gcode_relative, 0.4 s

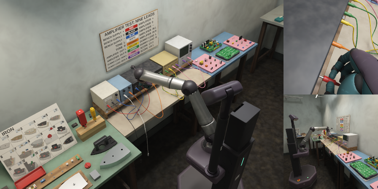R 669 69 902, 30 19 -93, -4 -98 -21, 0, tips 17 35 106, 19 54 108, 7 45 62, -10 43 56, -22 41 51. Base. Camera -492 981 2113, 60 -47 -65, -65 -75 -6

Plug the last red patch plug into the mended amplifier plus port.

G91 G1 X10.5 Y2.9 Z5.1
M100 (thumb) 2.6 13.5 -8.2
M100 (index) 3.2 -10.6 -8.5
M100 (ring) -0.3 1.4 -0.7
